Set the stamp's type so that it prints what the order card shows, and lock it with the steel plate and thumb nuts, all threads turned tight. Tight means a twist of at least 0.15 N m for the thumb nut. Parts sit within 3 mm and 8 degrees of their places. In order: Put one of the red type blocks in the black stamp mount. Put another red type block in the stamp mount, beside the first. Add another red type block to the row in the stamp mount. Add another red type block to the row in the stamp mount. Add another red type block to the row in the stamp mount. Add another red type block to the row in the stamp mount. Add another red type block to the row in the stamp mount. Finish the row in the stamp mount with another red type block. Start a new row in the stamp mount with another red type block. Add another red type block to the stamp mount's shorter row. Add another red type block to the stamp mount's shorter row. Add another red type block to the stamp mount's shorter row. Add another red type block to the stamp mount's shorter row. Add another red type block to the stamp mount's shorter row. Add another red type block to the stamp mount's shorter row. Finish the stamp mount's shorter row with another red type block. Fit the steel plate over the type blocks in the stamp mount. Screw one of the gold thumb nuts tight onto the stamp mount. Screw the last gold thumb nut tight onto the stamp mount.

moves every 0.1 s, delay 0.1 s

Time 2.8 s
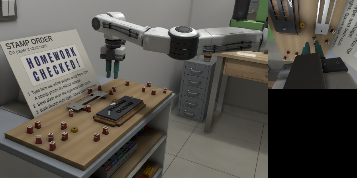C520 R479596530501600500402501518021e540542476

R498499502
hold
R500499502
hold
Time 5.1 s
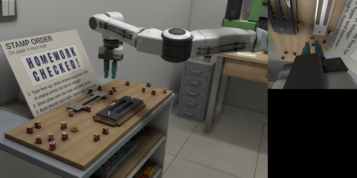C520 R479595531500600500402500518021e533544470

R514499504 B510510500
R514500504 B510510500
R516499505 B511510500
R516500505e502500495 B512510500
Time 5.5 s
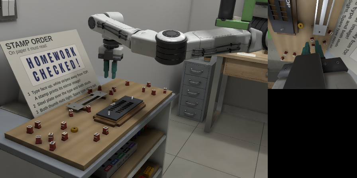C520 R479595531500600500402500518021e528545466

R516500505e502499495 B512511500
R516499505 B512511500
R517499505 B512511500
R517500506 B512511500
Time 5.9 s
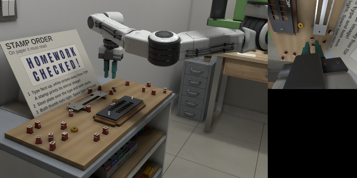C520 R478595531500600500402500518021e522546462

R517500505 B512511500
R516500505 B512511500
R516499505 B512511500
R516499505 B512511500
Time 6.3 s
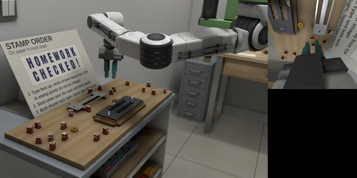C520 R479595532500600500402500518021e516547458

R516500505 B511511500
R515500505 B511511500
R515499504 B511510499
R514500504e501499497 B510509499
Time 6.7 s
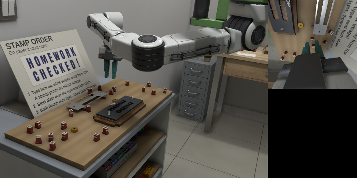C520 R479595531500600500402500518021e511548456

R514500504 B509509500
R512499504 B509508500
R512500504 B509508500
R511500504 B508507500
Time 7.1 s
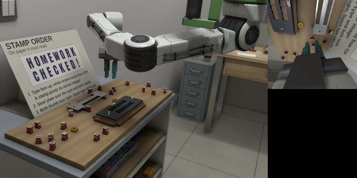C520 R479595532500600500402500518021e505549454

R509500502 B507506500
R508499503 B506506500
R507499502 B505505500
R506499501 B504504500
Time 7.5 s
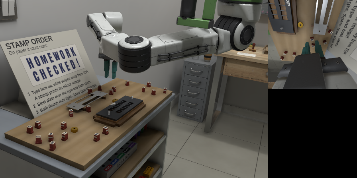C520 R479595532500600500402500518021e502549453

R505500501 B503503500
R504500501 B502502500
B502501500
hold
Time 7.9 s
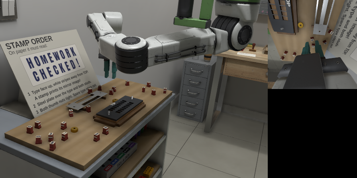C520 R479595532500600500402500518021e500550453

hold
hold
hold
R501509501
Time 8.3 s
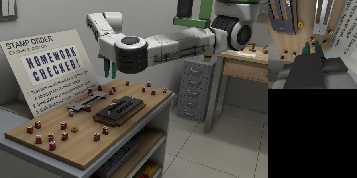C520 R479595532500600500402500518021e500550453

R502519502500499500500
R503523503
R503520503500499500500
R502513502
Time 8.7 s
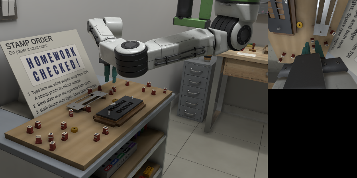C520 R480603533500600500401500517021e501555454

hold
hold
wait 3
R500499499
hold
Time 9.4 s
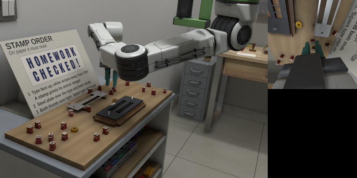C520 R480605533500600500401500517021e501556454

R500500499
hold
hold
R501508500
R501515501e502506499
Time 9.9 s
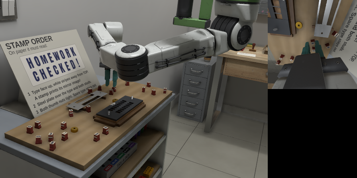C520 R480605533500600500401500517021e501556453

R500517501e502506499
R500513500
R500507500
R500502500
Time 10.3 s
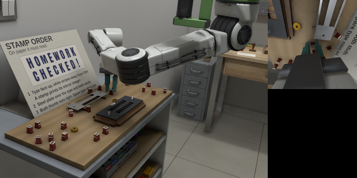C520 R480612533500600500401500516021e502559453

hold
R501500500500500500479
hold
hold
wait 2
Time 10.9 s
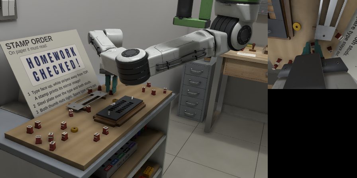C520 R480612533500600500401500517013e502559453

hold
hold
hold
R500488500
R500476498500501501500
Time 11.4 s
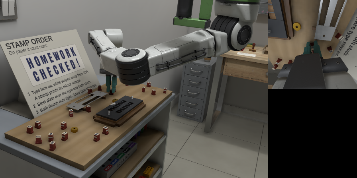C520 R480610533500600500401500516013e502558453

R505472491500503500500
R510475481500505500500
R517482468500509500500e514489470
R522489458500513500500e523492460
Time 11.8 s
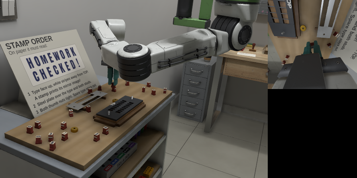C520 R484600525499600500403499524013e504553445

R524495453500514499500e530497456
R524499454499514499500e532499459
R520502463499511499500
R514504475500508500500
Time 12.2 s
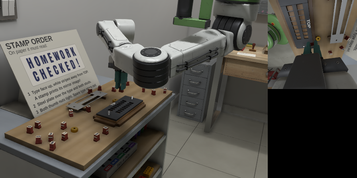C520 R493599506500600500410500543013e516552428

R507503487
hold
hold
hold
R500500500
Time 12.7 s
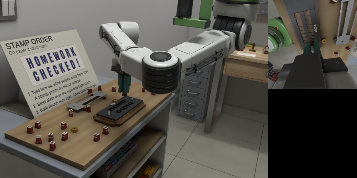C520 R495600503500600500411500546013e520553425

hold
R499501500
hold
R500500500
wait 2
R500506500
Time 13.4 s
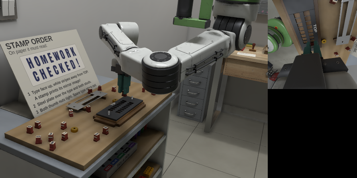C520 R494600503500600500411500546013e520553425

R500512500
R500514500
R500511500
R501509500
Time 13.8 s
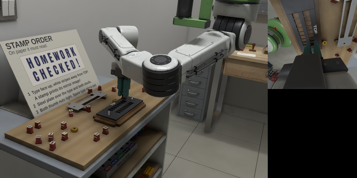C520 R494605503500600500411500546013e521556425

R501508499
R500505500500500500500
hold
hold
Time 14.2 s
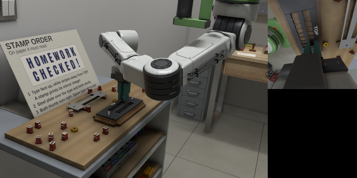C520 R494608503500600500411500546013e521558425

R500500500
R500500500500500500510
R500500500500500500508
hold
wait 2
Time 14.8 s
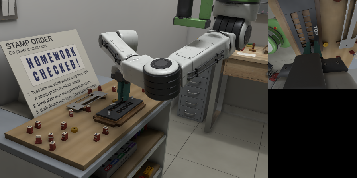C520 R494608503500600500411500546021e521558425

hold
R500498500
R500491500
R499485499e496487500
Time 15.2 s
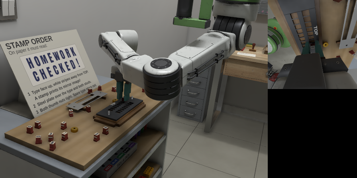C520 R494606503500600500411500546021e521557425

R492488493500499500500e499487497
R482495484500498500500e504493495
R468499473500497500500e508496492
R458500465500496500500e508496492
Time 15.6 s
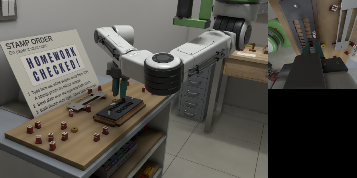C520 R487603497500600500410500543021e522553423

R454500460500495500500e506494493
R453500459500496500500e502492496
R453500459500496501500e499492499
R453500460500495501500e496494502
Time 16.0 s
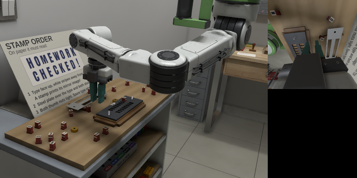C520 R469603482501600500408501538021e524551421

R453499460499495501500e491493506
R453500460499496500500e488492509
R453500460500496501500e483492513
R453500461500495501500e481490516
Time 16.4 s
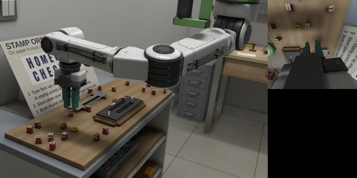C520 R446603463501600500405501531021e518547425

R454499461499495501500
R455500463499496501500
R463503470499497501500
R474506479499497501500
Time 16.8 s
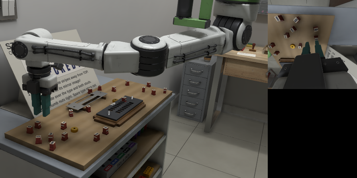C520 R427604448501600500403501525021e509544436

R486505488
hold
hold
hold
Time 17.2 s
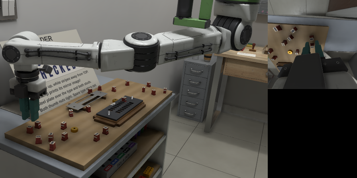C520 R424605445500600500403500523021e506544439

R500508499
R500516498
R500518498
R500513499
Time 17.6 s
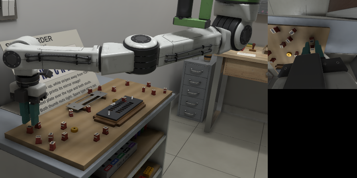C520 R424609445500600500403500523021e506545440

R501508500
hold
hold
R500499500500500500479
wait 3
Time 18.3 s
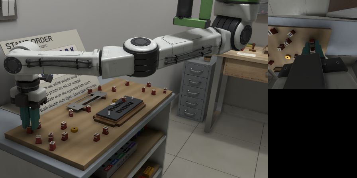C520 R424612445500600500403500523021e506547440

hold
hold
hold
hold
R500488500
